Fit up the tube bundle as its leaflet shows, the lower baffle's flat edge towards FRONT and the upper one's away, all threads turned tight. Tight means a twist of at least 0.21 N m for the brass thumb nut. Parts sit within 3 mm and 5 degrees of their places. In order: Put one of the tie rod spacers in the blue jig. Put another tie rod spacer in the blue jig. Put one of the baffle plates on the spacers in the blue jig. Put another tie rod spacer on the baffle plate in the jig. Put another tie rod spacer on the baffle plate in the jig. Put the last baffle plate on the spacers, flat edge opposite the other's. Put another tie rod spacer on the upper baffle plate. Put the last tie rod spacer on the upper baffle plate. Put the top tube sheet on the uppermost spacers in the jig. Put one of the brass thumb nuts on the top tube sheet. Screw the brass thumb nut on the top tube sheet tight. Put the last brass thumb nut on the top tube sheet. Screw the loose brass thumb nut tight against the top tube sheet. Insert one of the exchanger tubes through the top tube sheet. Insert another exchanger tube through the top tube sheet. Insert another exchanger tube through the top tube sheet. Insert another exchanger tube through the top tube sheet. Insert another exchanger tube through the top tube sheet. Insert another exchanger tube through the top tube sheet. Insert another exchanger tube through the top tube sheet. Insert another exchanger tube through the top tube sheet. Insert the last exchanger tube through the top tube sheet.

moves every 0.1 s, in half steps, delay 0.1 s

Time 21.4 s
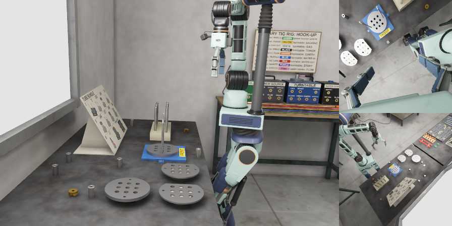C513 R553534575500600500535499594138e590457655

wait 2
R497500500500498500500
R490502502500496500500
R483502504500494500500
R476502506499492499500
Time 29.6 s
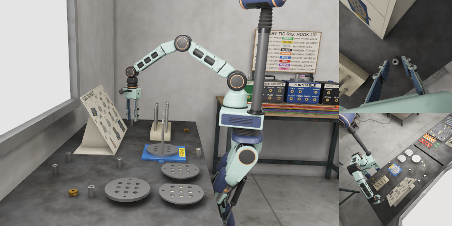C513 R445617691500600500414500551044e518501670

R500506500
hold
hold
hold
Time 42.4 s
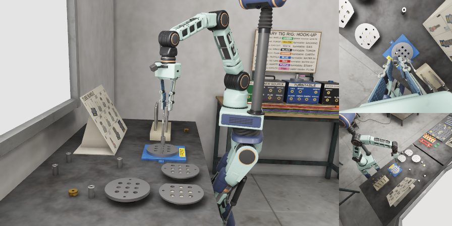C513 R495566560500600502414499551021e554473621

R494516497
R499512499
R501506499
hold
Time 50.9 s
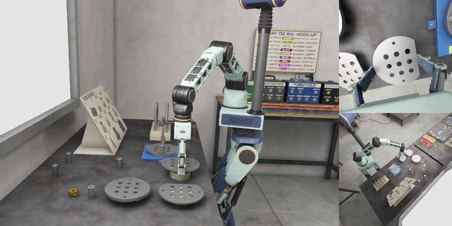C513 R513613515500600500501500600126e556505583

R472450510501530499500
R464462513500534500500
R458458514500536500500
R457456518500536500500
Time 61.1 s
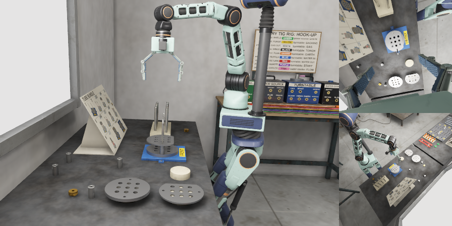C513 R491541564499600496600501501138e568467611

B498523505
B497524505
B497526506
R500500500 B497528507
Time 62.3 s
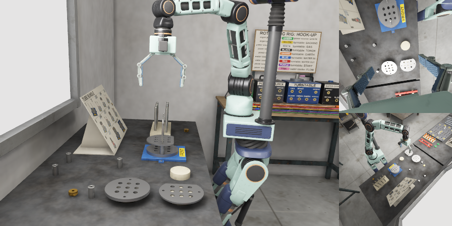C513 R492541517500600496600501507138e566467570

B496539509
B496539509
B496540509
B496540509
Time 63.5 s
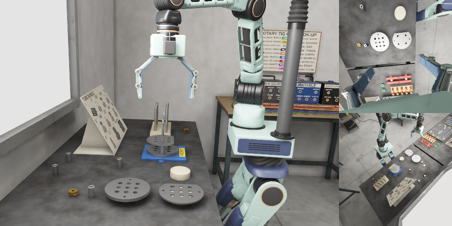C513 R498541457500600496599501515138e567467515

B496537508
B496536508
B496534508
B497533507
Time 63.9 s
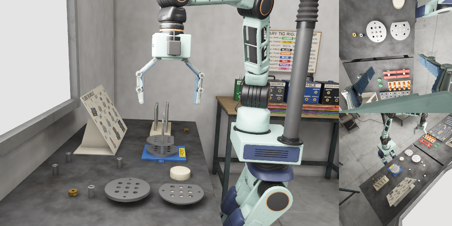C513 R500541439500600496598501517138e568467499

B497531507
B497530507
B497528506
B497526506
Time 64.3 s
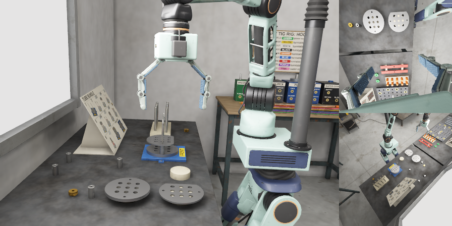C513 R503541424500600496598501519138e570467485

B498524505
B498523505
B498520505
B498518504
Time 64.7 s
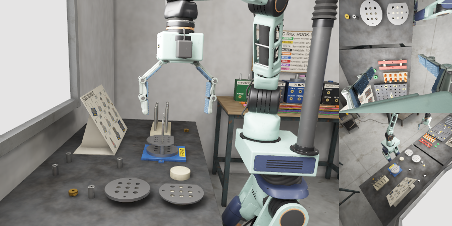C513 R505541413500600496598501521138e571467475

B498516503
B498514503
B499512503
B500509502
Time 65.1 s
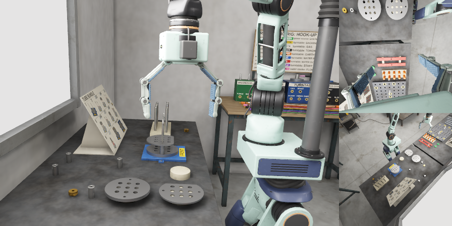C513 R506541406500600496598501522138e572467469

B500506501
B499504501
hold
hold
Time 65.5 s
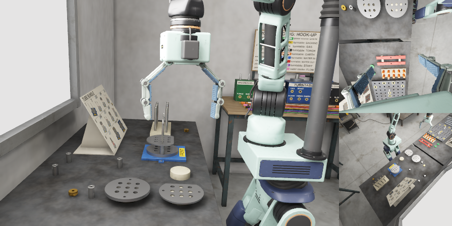C513 R507541403500600496598501522138e572467467

hold
hold
hold
E495500
E477500
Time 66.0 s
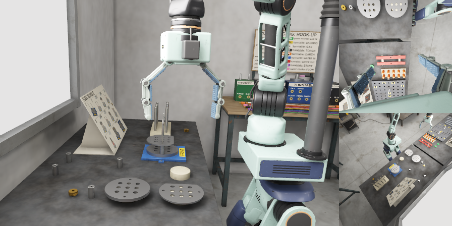C513 R507541404500600496598501522138e572467467

E447500
E412500
E382500
E363500
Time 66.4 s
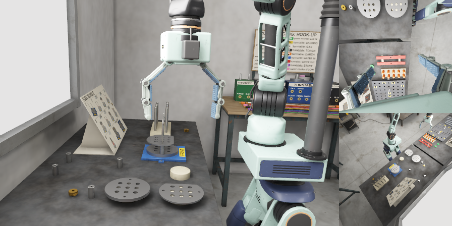C513 R507541404500600496598501522138e572467467

E358500
E364500
E385500
E416500
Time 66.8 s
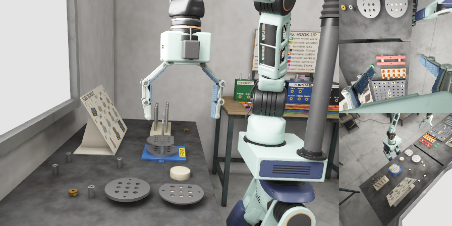C513 R507541404500600496598501522138e572467467

hold
hold
hold
hold
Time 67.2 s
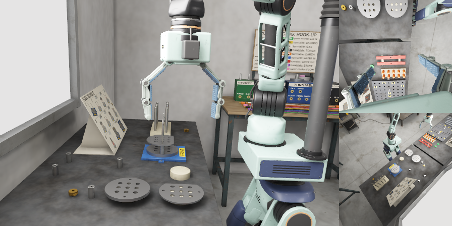C513 R507541404500600496598501522138e572467467

hold
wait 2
R490510519502494502460
R479520543502488504460
R465530566505484506460
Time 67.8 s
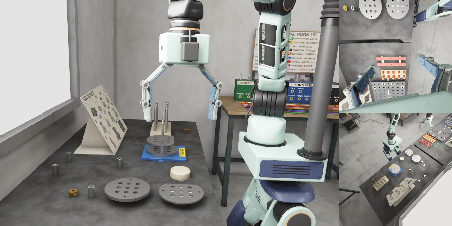C513 R505543408499600497596502526125e572466469

R459536581507480507460
R456542588507478509460
R456542588507478509460
R454542590507476509461
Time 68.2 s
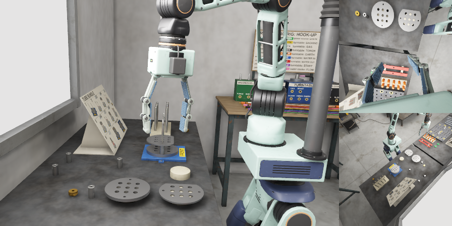C513 R495552426493600501591506541069e571464475

R454540588507476509500
R454540588507478509500
R453540586507478509500
R451542586507478509500
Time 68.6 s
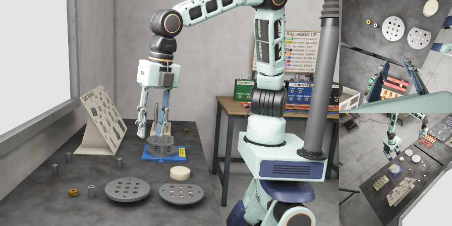C513 R485561445487599504582509557044e570462480

R449540584507478509500
R447540585507478509500
R443540583507478509500
R441540583507478511500
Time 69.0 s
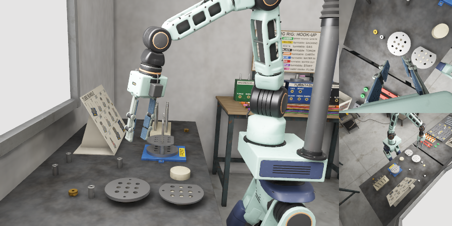C513 R473570464480598506570510570044e565463481

R441538581507476511500
R441538579507478509500
R438538577507478509500
R434538578507478509500
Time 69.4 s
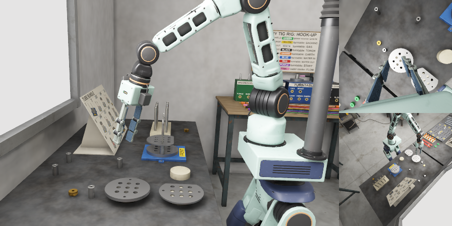C513 R460578482473596507556510582044e556466483

R434536576507478509500
R432536576507480511500
R430536576507480511500
R430536574505478509500
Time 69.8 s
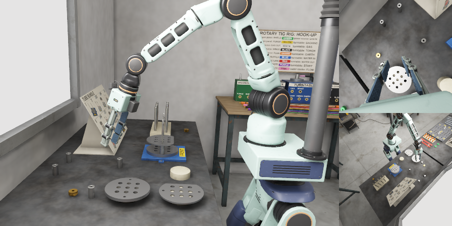C513 R446587498466594507542508590044e543471487

R428534571505478509500
R426534571507480509500
R425536569507480509500
R425536569505478509500
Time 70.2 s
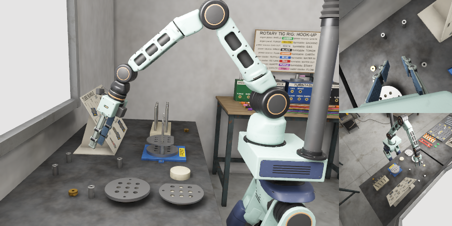C513 R430595514460591506527506596044e530479498

R425534569505478509500
R426534571505480509500
R425534569505480509500
R429532564505480509500
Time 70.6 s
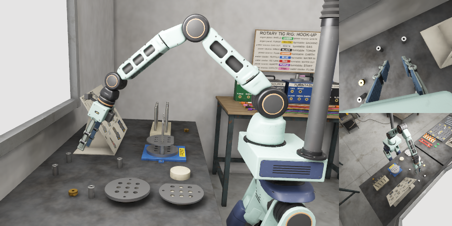C513 R415603530454589502511503599044e519491513

R434530558505482509500
R450524540505486507500
R468518524503492506500
R483512508
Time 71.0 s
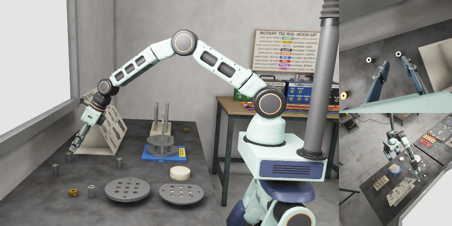C513 R404608539451587500501500600044e513502522

R490508501
R496504498
hold
hold
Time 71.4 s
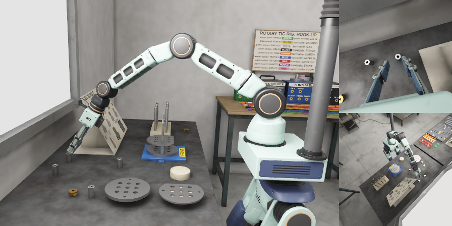C513 R403610540450586500501500600044e512503523

hold
R491516511
R484532520
R482540516
R483534506
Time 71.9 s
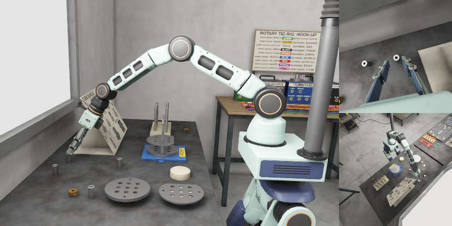C513 R401614542450587500501500600044e510509525

R488522499
R492512499
R496504500
hold
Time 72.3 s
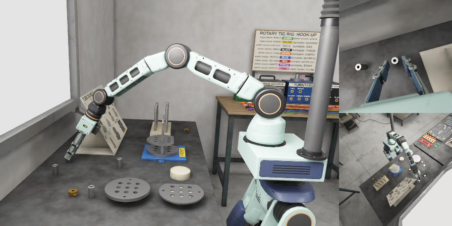C513 R399618543450587500501500600044e508513525

hold
hold
R500500500500500500460
R500500500500500500460
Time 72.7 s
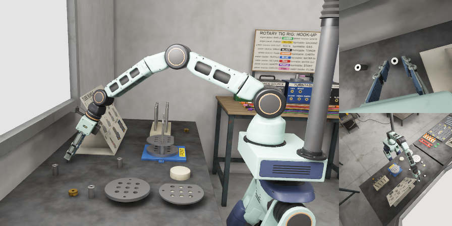C513 R399619543450586500501500600042e508513525

R500500500500500500460
R500500500500500500468
hold
hold
